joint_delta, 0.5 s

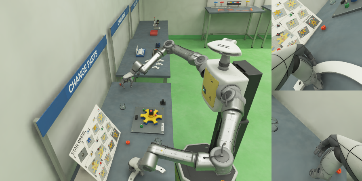R joints 66 81 -86 100 59 -35 54, 695 -455 77, 1 3 -100, 100 1 1, 46, tips 13 20 134, 25 82 135, 7 82 135, -11 43 71. L joints 42 66 -48 89 90 -49 -24, 680 390 3, 0 0 -100, -69 72 0, 12, tips 16 -31 122, 18 -71 123, 7 -47 79, -11 -44 71. Torso joints 733. Base. Camera 696 1084 1070, -4 -83 -56, -100 8 -5

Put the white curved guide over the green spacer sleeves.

R526436480248652498392500t500500500i500500500m500499500r500500500 L507505488501506507501488t502472489i505526486m500500493r500500494 B500500500
